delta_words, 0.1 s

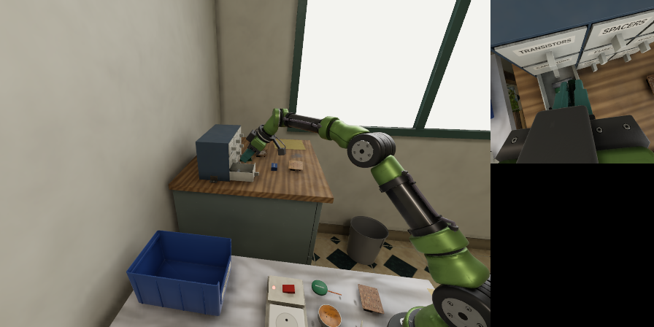R 0 323 763, -53 79 31, 29 -17 94, 12. Camera 405, 0 42 91, 100 0 0

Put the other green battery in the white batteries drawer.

R left 3 down 1 near 1 ccw 1 close 12
